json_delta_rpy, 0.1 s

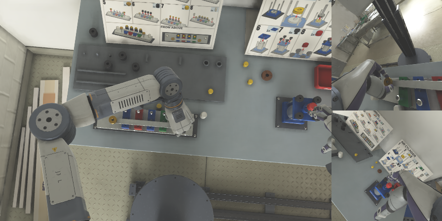R 439 -373 233, 0 0 -100, 95 30 0, 96, tips 15 -12 123, 21 106 124, 4 106 125, -13 107 122, -28 104 102. L 431 50 99, 0 0 -100, 86 51 0, 9, tips 17 -29 124, 15 -64 125, 6 -43 70, -10 -40 62, -21 -40 56. Camera 325 86 1078, 16 0 -99, 9 -100 1

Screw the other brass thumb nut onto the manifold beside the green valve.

{"left": {"rotation": {"roll": 0.0, "pitch": 0.1, "yaw": -4.3}, "grip": 0.00, "thumb": {"thumb_x": 1.0, "thumb_y": -3.3, "thumb_z": -2.1}, "index": {"index_x": 0.7, "index_y": 3.0, "index_z": -3.0}, "middle": {"middle_x": 0.1, "middle_y": -0.1, "middle_z": -1.7}, "ring": {"ring_x": 0.1, "ring_y": 0.0, "ring_z": -2.5}}}
